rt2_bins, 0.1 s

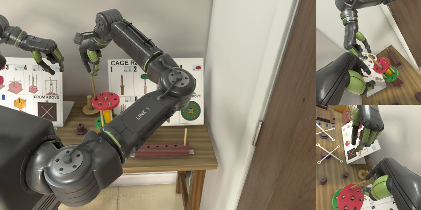R 476 28 344, -1 0 -100, 33 94 -1, 9, tips 15 30 124, 15 63 126, 7 45 72, -10 41 65, -22 40 58. L 424 139 348, 13 -26 -96, -43 85 -29, 8, tips 15 -31 124, 16 -64 125, 6 -43 74, -10 -40 66, -22 -39 59. Base. Camera -232 -503 836, 74 30 -60, 38 -93 1

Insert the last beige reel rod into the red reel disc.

0 130 119 132 128 128 124 233 128 128 128 128 128 128 128 128 128 128 128 128 128 128 128 128 128 128 128 128 128 234 128 128 128 128 128 128 128 128 128 128 128 128 128 128 128 128 128 128
